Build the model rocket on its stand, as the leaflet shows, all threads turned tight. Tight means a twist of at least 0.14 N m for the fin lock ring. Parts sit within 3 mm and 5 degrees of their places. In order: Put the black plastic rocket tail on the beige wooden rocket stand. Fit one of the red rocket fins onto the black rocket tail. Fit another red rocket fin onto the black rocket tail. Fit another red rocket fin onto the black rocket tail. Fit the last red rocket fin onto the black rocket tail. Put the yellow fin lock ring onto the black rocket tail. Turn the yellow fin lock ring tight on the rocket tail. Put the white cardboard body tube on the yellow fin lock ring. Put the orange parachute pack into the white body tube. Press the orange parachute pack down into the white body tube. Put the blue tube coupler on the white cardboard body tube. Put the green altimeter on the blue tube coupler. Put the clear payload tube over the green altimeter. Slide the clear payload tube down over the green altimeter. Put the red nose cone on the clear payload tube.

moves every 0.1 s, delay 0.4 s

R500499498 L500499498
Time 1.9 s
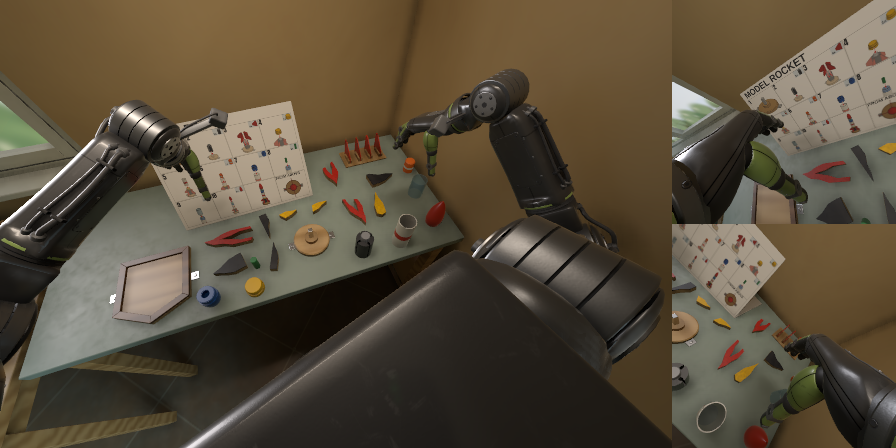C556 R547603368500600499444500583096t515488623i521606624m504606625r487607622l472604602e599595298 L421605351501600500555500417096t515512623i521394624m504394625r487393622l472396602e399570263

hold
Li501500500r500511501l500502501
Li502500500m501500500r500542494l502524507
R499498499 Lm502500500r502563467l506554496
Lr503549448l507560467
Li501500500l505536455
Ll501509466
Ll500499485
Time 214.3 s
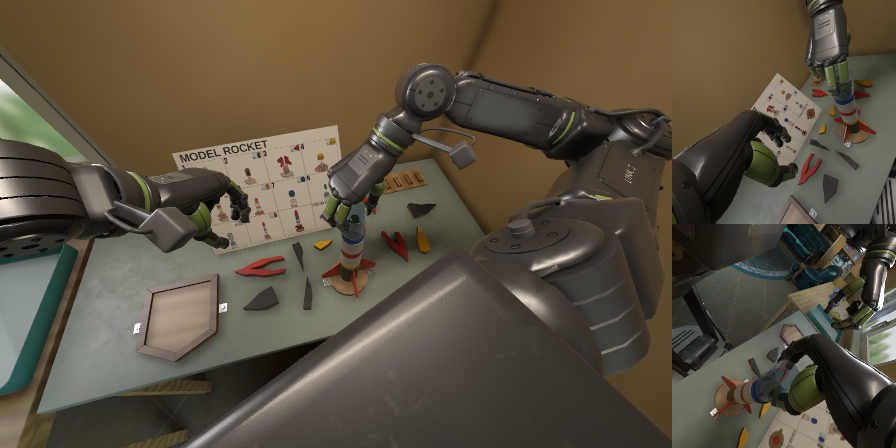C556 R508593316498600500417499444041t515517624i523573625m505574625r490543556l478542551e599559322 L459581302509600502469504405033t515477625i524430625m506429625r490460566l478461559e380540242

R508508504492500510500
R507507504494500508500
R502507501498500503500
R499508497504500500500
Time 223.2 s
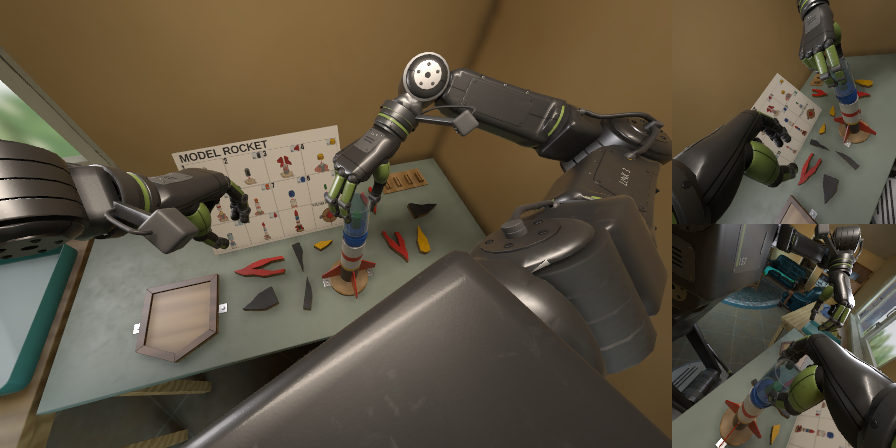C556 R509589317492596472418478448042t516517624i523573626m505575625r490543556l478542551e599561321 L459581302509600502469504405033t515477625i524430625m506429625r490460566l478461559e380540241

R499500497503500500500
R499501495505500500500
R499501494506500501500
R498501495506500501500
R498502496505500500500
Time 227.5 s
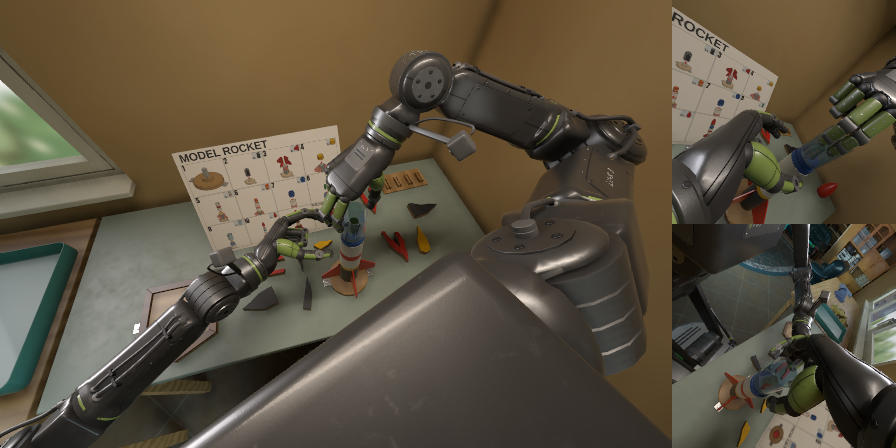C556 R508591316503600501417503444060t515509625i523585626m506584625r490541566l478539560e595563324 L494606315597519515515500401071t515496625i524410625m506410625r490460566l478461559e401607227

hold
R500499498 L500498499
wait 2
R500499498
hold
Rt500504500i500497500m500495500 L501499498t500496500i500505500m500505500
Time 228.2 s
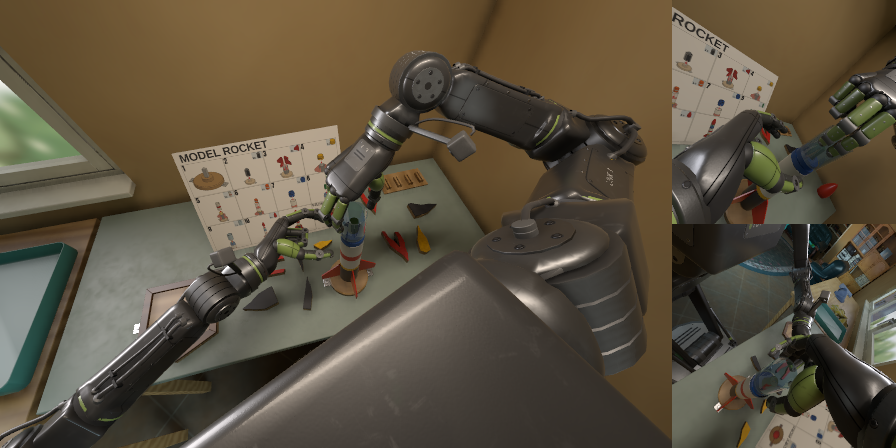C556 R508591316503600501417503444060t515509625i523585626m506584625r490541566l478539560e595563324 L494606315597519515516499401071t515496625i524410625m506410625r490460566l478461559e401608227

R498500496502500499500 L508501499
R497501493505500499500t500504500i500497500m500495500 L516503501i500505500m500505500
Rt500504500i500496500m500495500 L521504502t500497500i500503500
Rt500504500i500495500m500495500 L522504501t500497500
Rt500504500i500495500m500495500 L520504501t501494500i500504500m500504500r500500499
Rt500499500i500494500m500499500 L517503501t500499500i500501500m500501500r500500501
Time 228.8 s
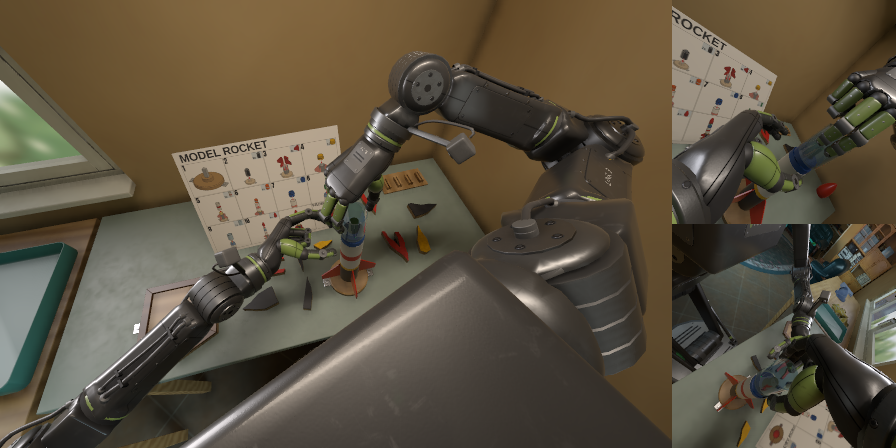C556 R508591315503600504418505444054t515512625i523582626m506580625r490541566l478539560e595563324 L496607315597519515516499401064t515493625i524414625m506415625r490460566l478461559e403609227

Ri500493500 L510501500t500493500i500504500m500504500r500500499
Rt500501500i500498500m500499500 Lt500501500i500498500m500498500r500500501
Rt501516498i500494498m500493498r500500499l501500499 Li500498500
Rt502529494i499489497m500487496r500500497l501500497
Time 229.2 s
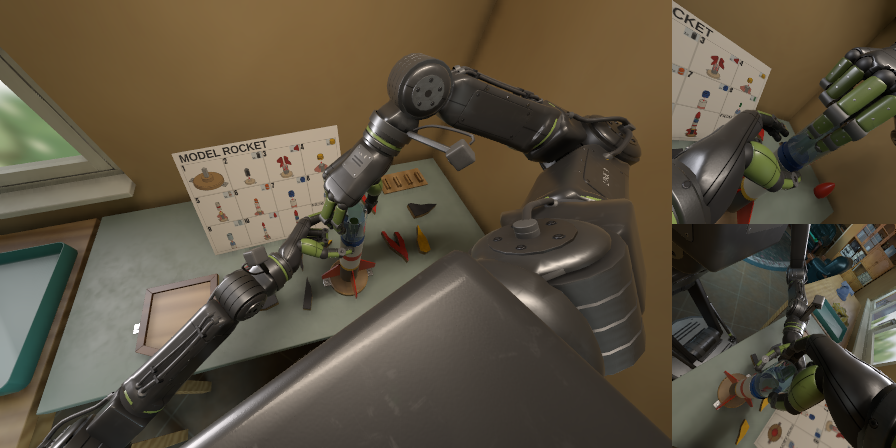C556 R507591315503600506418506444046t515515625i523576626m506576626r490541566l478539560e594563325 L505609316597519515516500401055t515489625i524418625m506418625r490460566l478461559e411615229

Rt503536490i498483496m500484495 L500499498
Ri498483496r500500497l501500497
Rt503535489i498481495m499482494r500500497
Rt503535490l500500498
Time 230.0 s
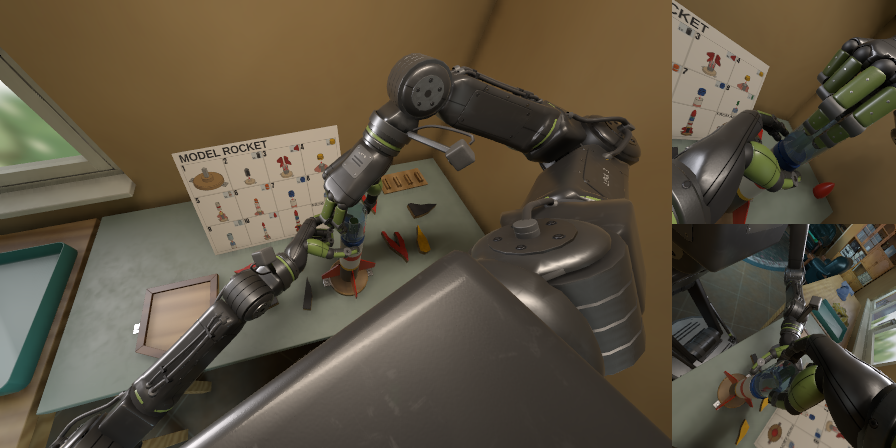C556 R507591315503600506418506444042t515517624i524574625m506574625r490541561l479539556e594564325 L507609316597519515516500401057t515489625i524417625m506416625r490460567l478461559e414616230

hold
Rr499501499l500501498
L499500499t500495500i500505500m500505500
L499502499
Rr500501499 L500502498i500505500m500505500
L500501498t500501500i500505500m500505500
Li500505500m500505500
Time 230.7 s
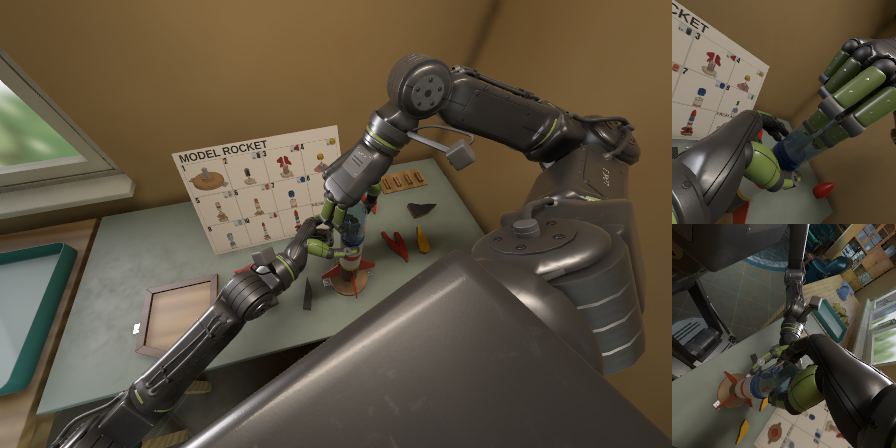C556 R507591315503600506418506444042t515517624i524573625m506574625r490542557l478541552e594564325 L507609317597519515516500401057t515489625i524417625m506416625r490460567l478461559e414616230

Li500501500m500505500
Lt500496499i500502499m500501499r500500499
Lt501485498i499507499m500505498r500500497l501500499
Lt501476496i499512498m500510497l501500497
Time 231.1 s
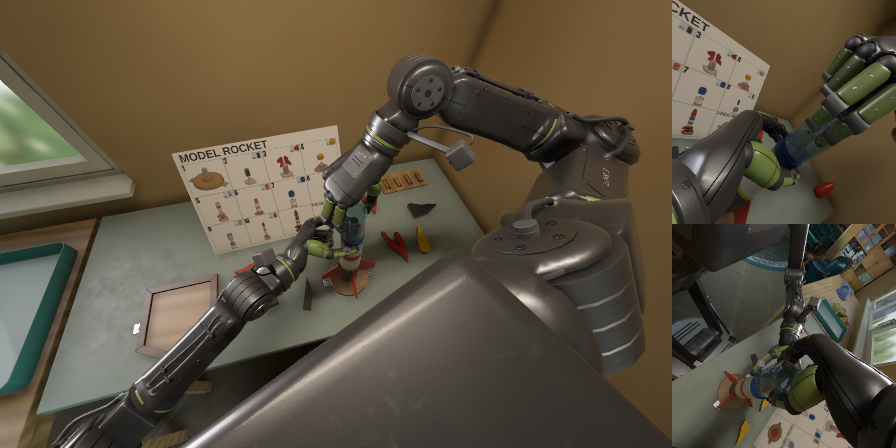C556 R507591315503600506418506444042t515517624i524573625m506574625r490543556l478541551e594564325 L507610316597519515516500401048t515486625i524423626m506423625r490460567l478461559e414616229

Lt501474495i499513498m500512497r500500497
Lt502474494i499515497m500514496r500500497l501500497
Lr500500497
Lr500500497l501499498
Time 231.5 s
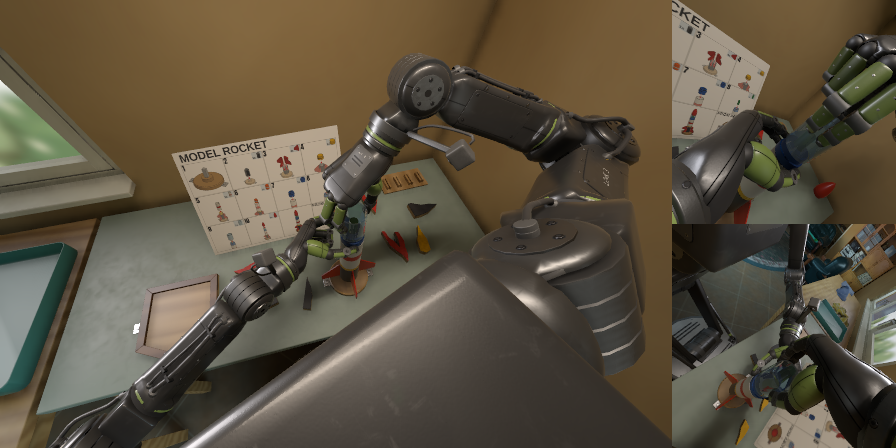C556 R507591315503600506418506444042t515517624i524573625m506574625r490543556l478541551e594564325 L507610317597519515516500401045t515485624i524425625m506425625r490460565l478461559e414616229

Lr500500497l500500498
hold
R500498499 Lr500499497l500500498
R501497500499500500500
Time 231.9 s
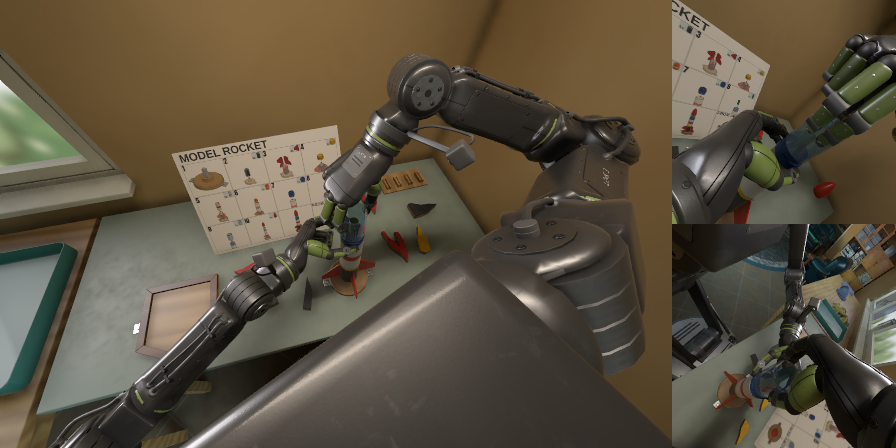C556 R507591315503600506418506444042t515517624i524573625m506574625r490543556l478541551e594564325 L507610316597519515516499401043t515483624i524425625m506426625r490460561l479461555e414616229

R501496501497500501500
R501495501497500502500 Lr499499499l500499499
R501494501497500502500
R501495502497500501500
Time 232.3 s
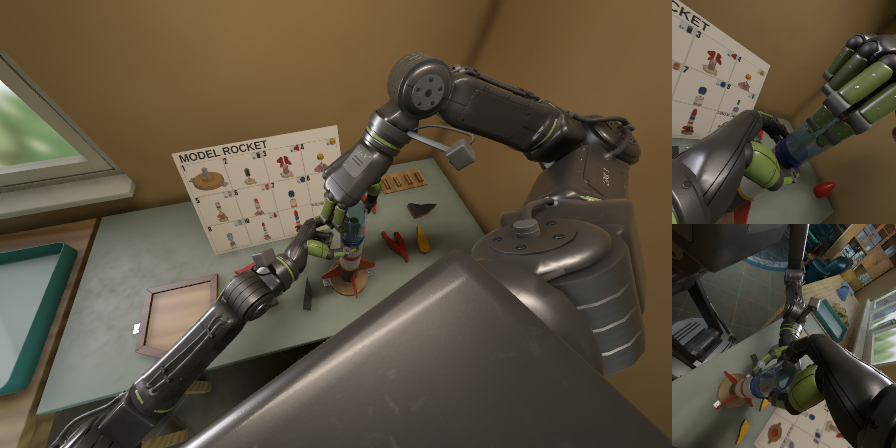C556 R507591315503600505418506444042t515517624i524573625m506574625r490543556l478541551e594563325 L507610316597519515516499401043t516484624i524425625m506426625r490460558l479460552e414616229

R501496501498500501500 Lt499474494m499512497r500498499l500499499
hold
R500497499500500500500
hold
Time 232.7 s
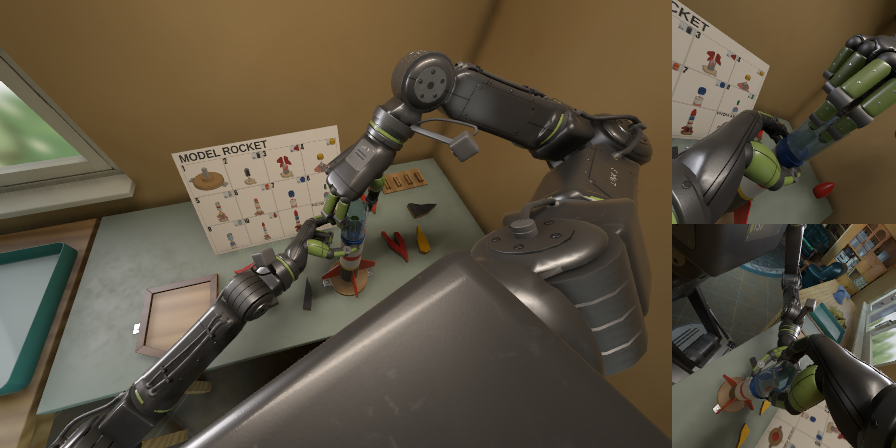C556 R508590316501600500418501443042t515517624i524573625m506574625r490543556l478541551e596562324 L507610316597519515516500401043t518484624i524425625m507426625r490459557l478459551e414616229

hold
hold
R500500499
R500501499500500501500
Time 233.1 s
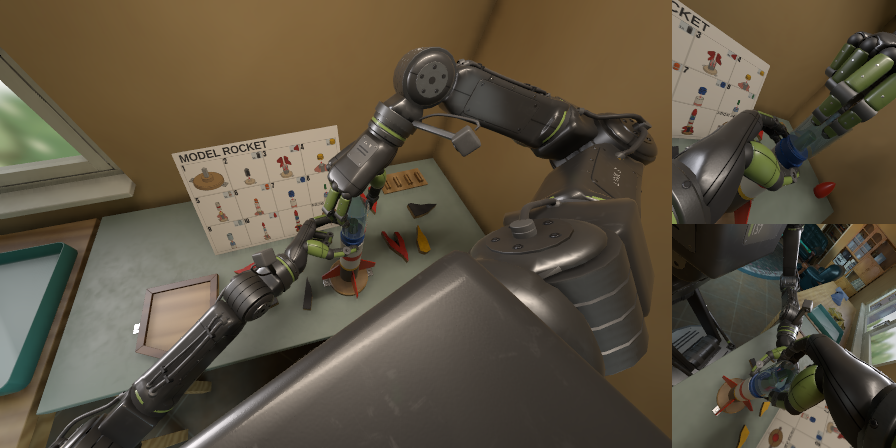C556 R508589316500600499418500443042t515517624i524573625m506574625r490543556l478541551e597562323 L507610316597519515516500401043t515483624i524425625m506426625r490457556l478459550e414616229

R500501499
R500501498
R500502498
R500502498
R500501499
R500501499t504535489i497481495m500482494l500501500
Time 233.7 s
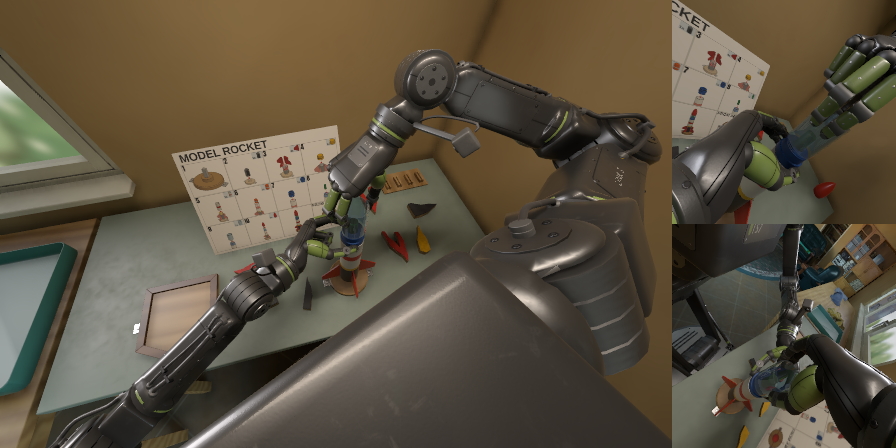C556 R508590317499600499418499443042t515517624i524573625m506574625r490543556l478541551e597561323 L507610316597519515516500401043t515483624i524425625m506426625r490457556l478459550e414616229

hold
R499500498
hold
hold
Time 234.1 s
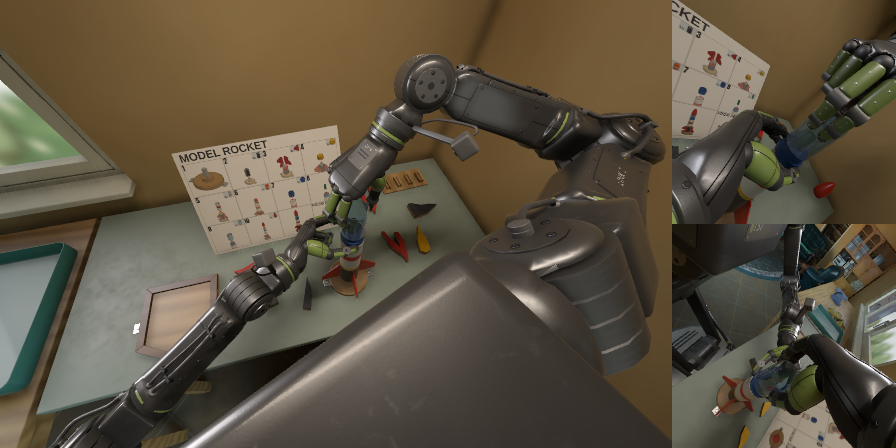C556 R508591317499600499418499443042t515517624i524573625m506574625r490543556l478541551e598561322 L507610317597519515516500401043t515483624i524425625m506426625r490457556l478459550e414616229

hold
R499500498
R498500497500500499500
R498501498
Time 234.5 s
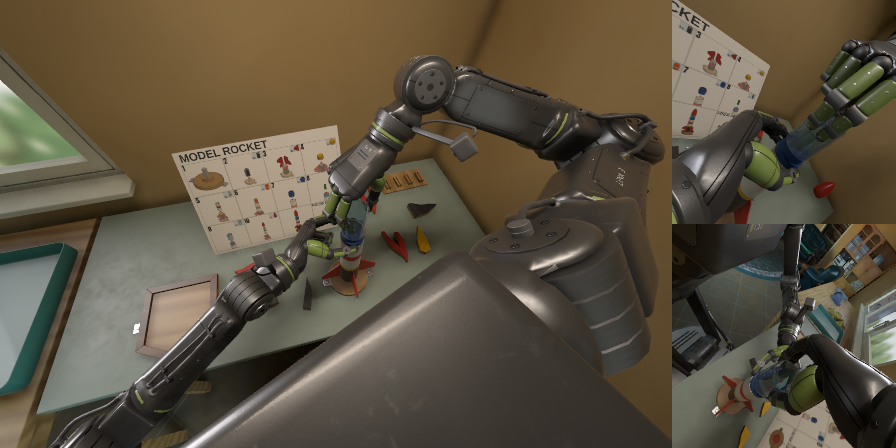C556 R508591317499600499418499443042t515517624i523573625m506574625r490543556l478542551e598561322 L507610317597519515516500401043t515483624i524425625m506426625r490457556l478459550e414616229

R499503498
R499504498
R500505498
R500506499
R499507499501500499500
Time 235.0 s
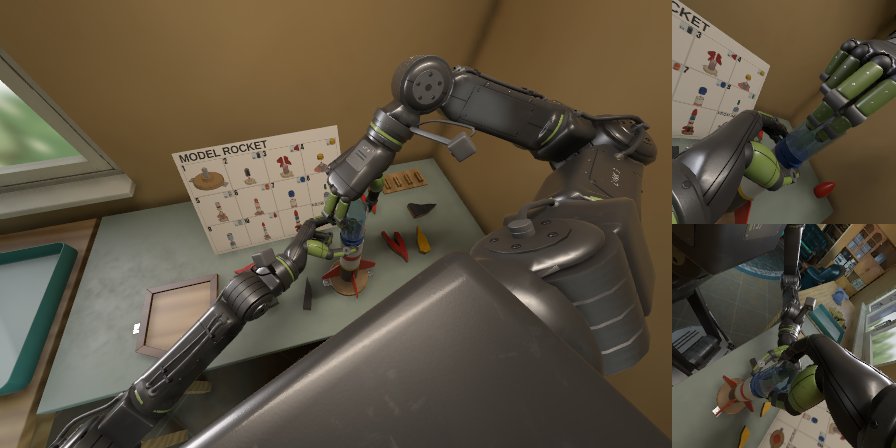C556 R508591316500600499418499443042t515517624i523573625m506574625r490543556l478542551e597562323 L506610317597519515516500401043t515483624i524425625m506426625r490457556l478459550e414616229

R498507498502500497500i498483497m500485496
R498505497502499496500
R498504497
R499503498
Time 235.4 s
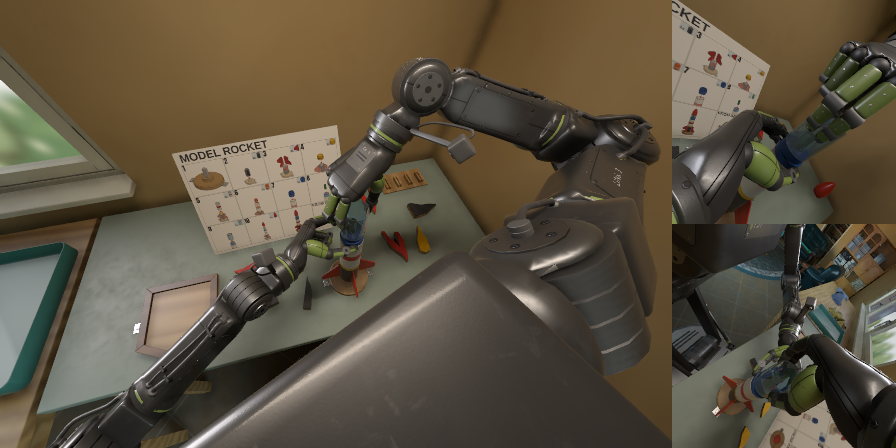C556 R508592316500600499418499443041t516516624i523572625m506573624r490543556l478542551e597562323 L506610317597519515516500401043t515483624i524425625m506426625r490457556l478459550e414616230

R502502500498500503500 Lt503474494i498515497
R504502502496500506500
R504502501496501505500
R501502499499500502500t501535490i499481495m500483494
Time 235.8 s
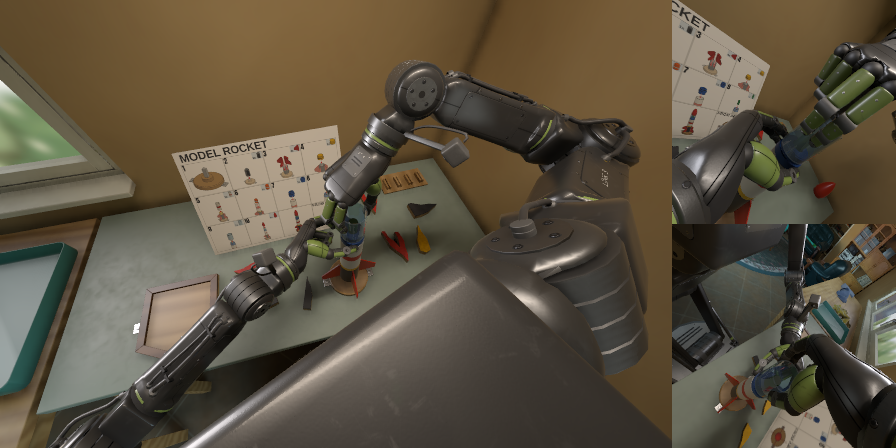C556 R507593316503600501418503443041t516517624i523573626m506573625r490543556l478542551e595564325 L507610317597519515516500401043t515483624i524425625m506426625r490457556l478459550e414616230

R499501497503500500500
R498501495506500499500
R499501496505500499500
R500501498501500499500
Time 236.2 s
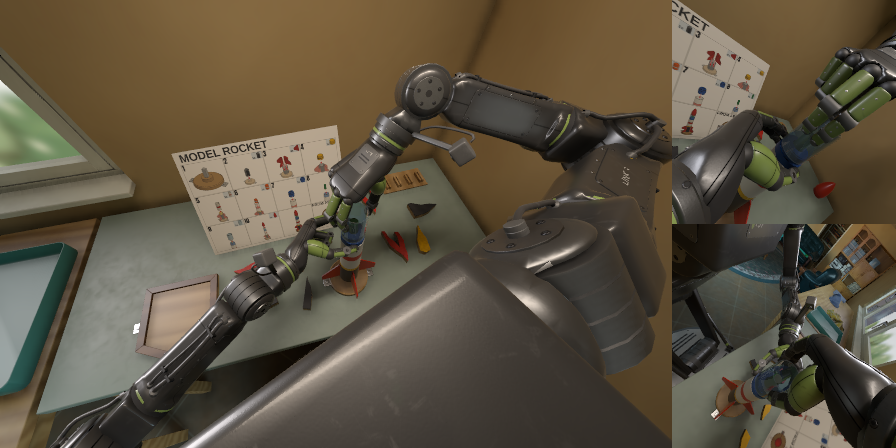C556 R508594317497600496418495443042t516517624i523574626m506574625r490543556l478542551e599560321 L507610317597519515516500401043t515483624i524425625m506426625r490457556l478459550e414616230

R499501500496500497500
R497501502493500495500
R497501502495499496500
hold
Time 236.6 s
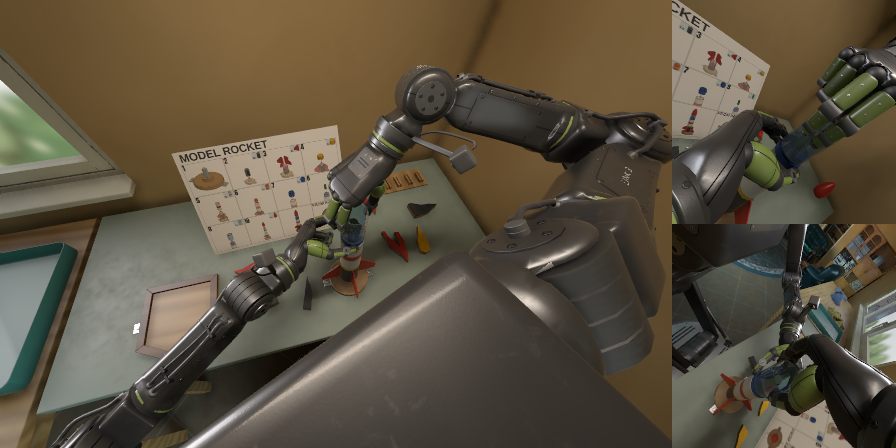C556 R508594316498600502418500443041t515517624i524573626m507574625r490543556l478542551e599560321 L507610317597519516516500401043t515484624i524425625m506426625r490457556l478459550e414616229

R500501497502500501500
R502500496504500502500
R501500497503500502500
hold
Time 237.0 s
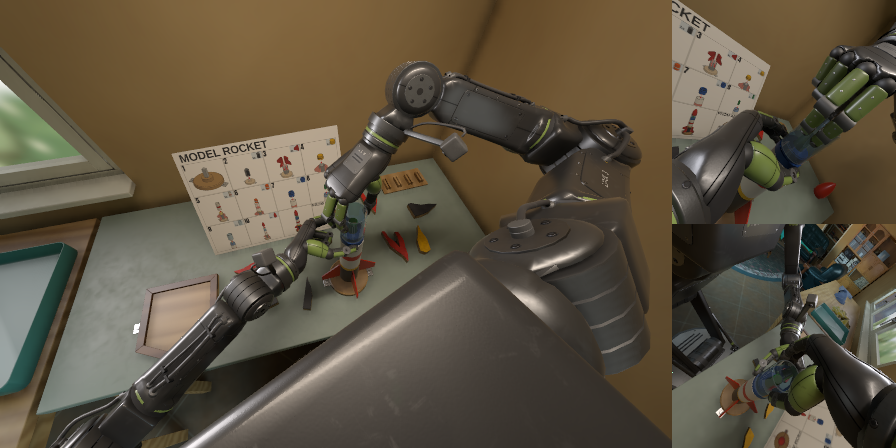C556 R507594317503600495418500443041t515516624i524573626m507574625r490543556l478542551e595565324 L507610317597519516516500401043t515484624i524425625m506426625r490457556l478459550e414616229

hold
hold
hold
hold
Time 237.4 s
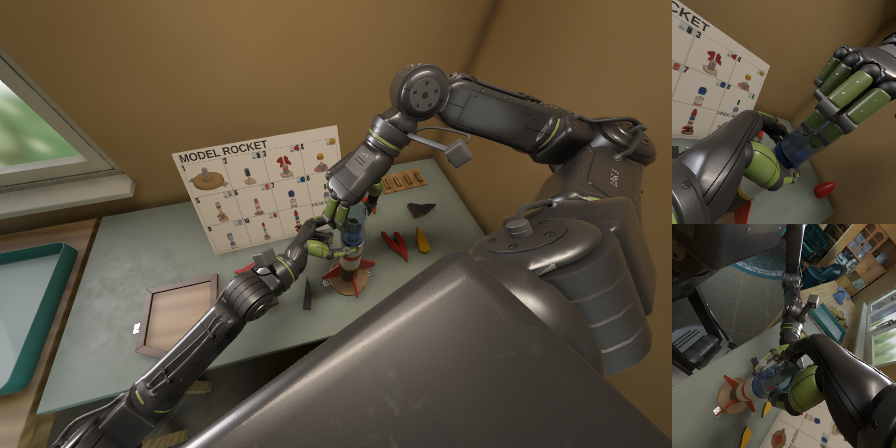C556 R508594316500600499418500443041t515516624i524573626m507574625r490543556l478542551e597563323 L507610317597519516516500401043t515484624i524425625m506426625r490457556l478459550e414616229

Rt503536490i497482495 Lt501487498i499508499m500506499
Lt501500500i500501500m500501500
Lt500502500i500498500m500498500
Lt500504500i500496500m500496500
Lt500509500i500490500m500489500r500501502l500501501
Li500490500m500490500r500503503l500501503
Lt500504500i500494500r500501505l501502506
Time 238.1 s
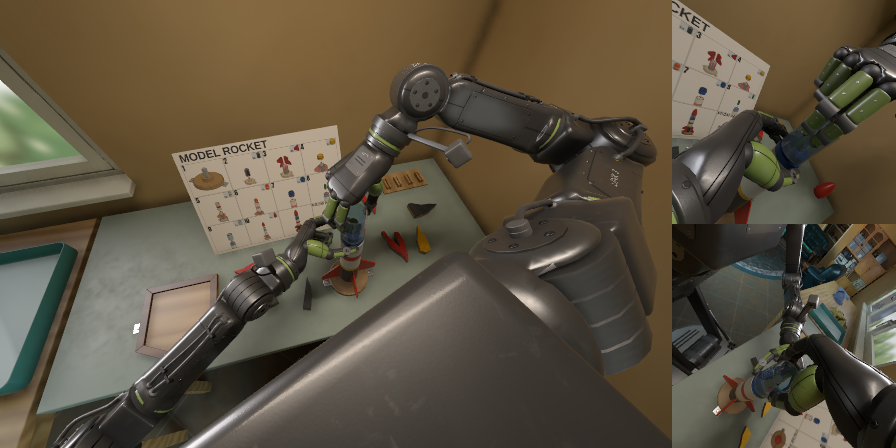C556 R508594316500600499418500443042t515516624i524573626m507574625r490543556l478542551e597563323 L507610317597519516516500401045t515485625i524425626m506425625r490457556l478459550e414616229

Lr500501504l500500504
Lt500499500l500500502
Lr500500502l500500502
Lr500500502
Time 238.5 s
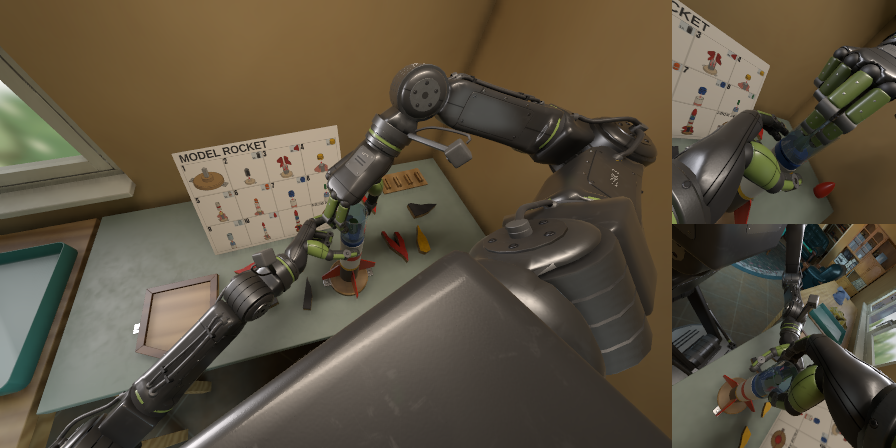C556 R508594316500600499418500443042t515516624i524572626m507573625r490543556l478542551e597563323 L507610317597519515516500401064t515494625i524414626m506415625r490459558l478460553e414616229

Lr500500502
R500501498 Lr500500502l501500502
R500503499 Lr500500502
R500504499 L494498498r500500502e492495501
R500505499 L483495496l500501501
R499506498501500499500 L473492495
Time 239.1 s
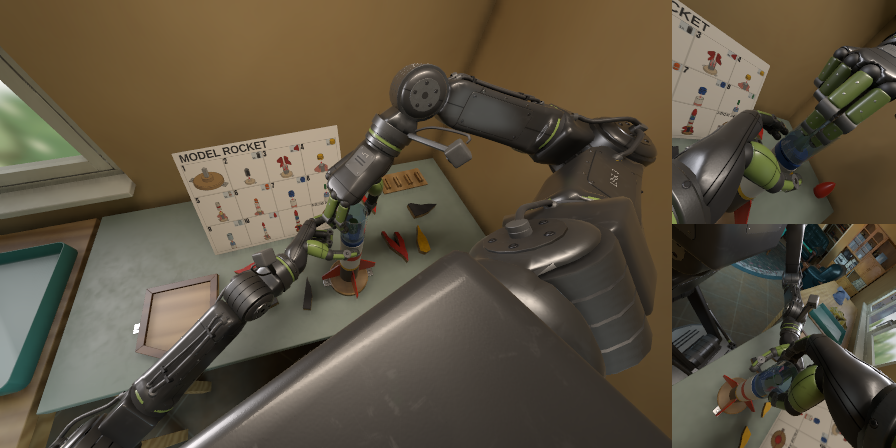C556 R508594316500600499418500443042t515516624i524572626m507573625r490543556l478542551e597563323 L507610317597519515516500401064t515493625i524414626m506414625r490459563l478460558e414616229

R498506498501500498500t504536490 L467491494
R499504498 L467487493
R502504500498500502500 L468482494
R503504500499500503500 L471479495
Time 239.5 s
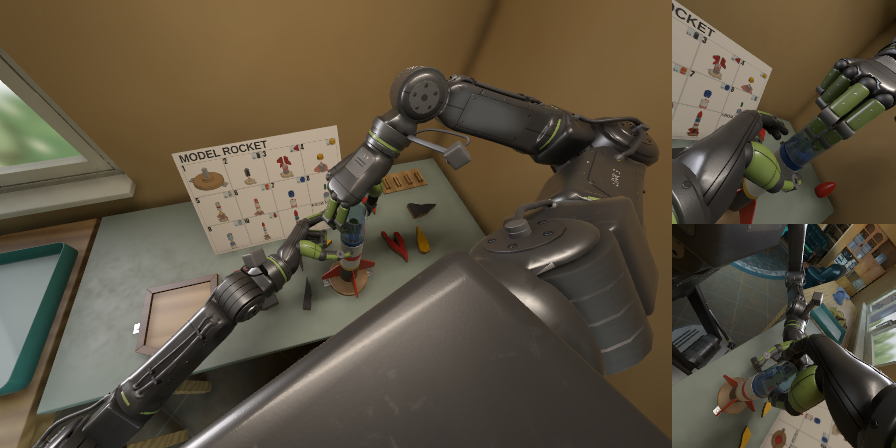C556 R508595316500600499418500443042t515516624i524572626m507573625r490543556l478542551e597562322 L502609316597519515516500401064t515493625i524414626m506414625r490459566l479461560e410614229

R501504498502500501500 L474476495
R499503498501500499500 L478476495
R498503500498500497500 L481478496
L487484497
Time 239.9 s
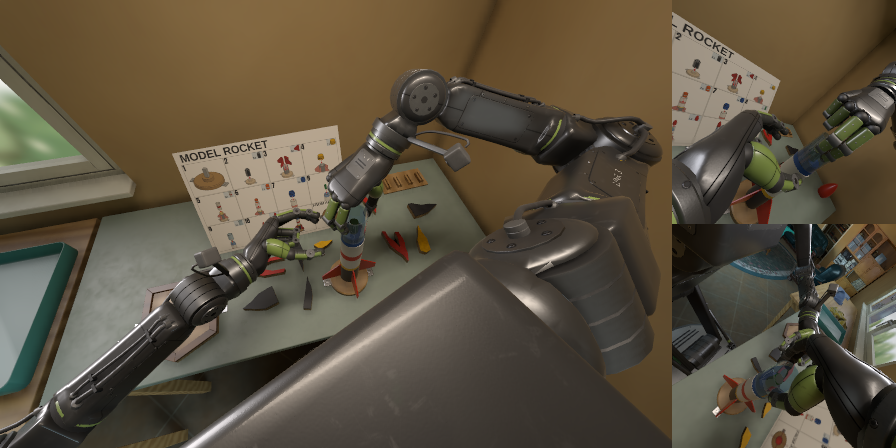C556 R508595317499600498418498443041t515516624i524572625m507573625r490543556l478542551e598562322 L488603314597519516516500401064t515493625i524414626m506414625r490459566l478461560e397605226

R500503499
R501503498501500501500
hold
hold
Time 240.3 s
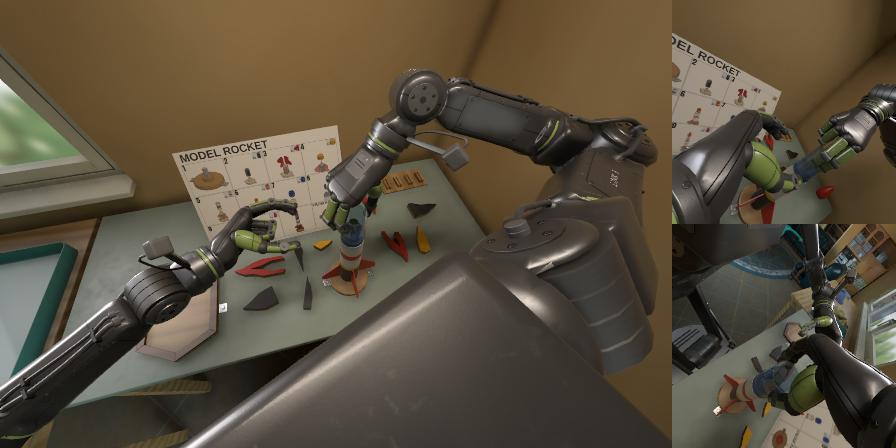C556 R508595317501600499418500443042t516516624i524572625m507573625r490543556l478542551e597563323 L479594312597520515516499401064t515493625i524414626m506414625r490459566l478461560e387594224

L500499499
hold
hold
R500502498
